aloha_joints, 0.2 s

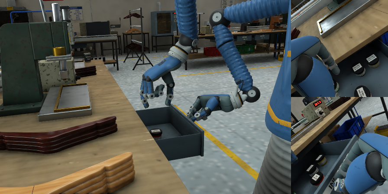R joints 84 2 13 116 -18 94 49, 524 -40 92, 40 79 -47, 89 -46 0, 0, tips 26 64 197, 30 86 200, 11 71 110, -18 66 97. L joints 119 -4 33 106 -100 -58 149, 639 100 204, 1 0 -100, -74 -67 -1, 48, tips 27 -24 198, 26 -126 200, 10 -70 119, -18 -64 106. Torso joints 246. Camera 86 1095 563, 50 -82 -28, -86 -51 -5
[2.071, -0.069, 0.574, 1.845, -1.738, -1.015, 2.595, 0.31, 0.027, -0.024, 0.198, 0.026, -0.126, 0.200, 0.010, -0.070, 0.119, -0.018, -0.064, 0.106, 1.465, 0.027, 0.224, 2.024, -0.314, 1.639, 0.856, 0.00, 0.026, 0.064, 0.197, 0.030, 0.086, 0.200, 0.011, 0.071, 0.110, -0.018, 0.066, 0.097, 0.246]

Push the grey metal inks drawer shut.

[2.185, 0.015, 0.567, 2.002, -1.747, -1.010, 2.602, 0.31, 0.027, -0.024, 0.198, 0.026, -0.125, 0.200, 0.011, -0.070, 0.119, -0.018, -0.064, 0.106, 1.487, -0.002, 0.267, 1.969, -0.264, 1.565, 0.848, 0.00, 0.027, 0.067, 0.197, 0.031, 0.084, 0.199, 0.011, 0.071, 0.110, -0.018, 0.066, 0.097, 0.246]
